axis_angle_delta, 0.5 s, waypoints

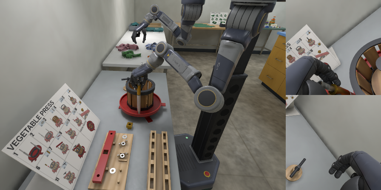R 341 -461 362, 0 0 -100, 99 12 0, 46, tips 15 16 124, 24 77 125, 7 77 125, -10 40 66, -22 39 60. L 425 7 247, 2 -1 -100, -97 25 -2, 13, tips 16 -32 124, 24 -60 125, 7 -61 125, -10 -43 56, -22 -42 51. Base. Camera 548 718 666, -17 -82 -55, -98 19 1

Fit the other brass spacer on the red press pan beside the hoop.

right position: 0.0 0.0 0.0; thumb: 0.0 -0.1 0.0; index: 0.0 0.0 0.0; middle: 0.0 0.0 0.0; ring: 0.0 0.0 0.0; little: 0.0 0.0 0.0
left position: 0.0 0.0 -0.3; gripper: 0.0; thumb: 0.1 -0.9 -0.3; index: -0.1 0.5 -0.2; middle: 0.0 0.5 -0.3; ring: 0.0 0.1 0.0; little: 0.0 0.0 0.0
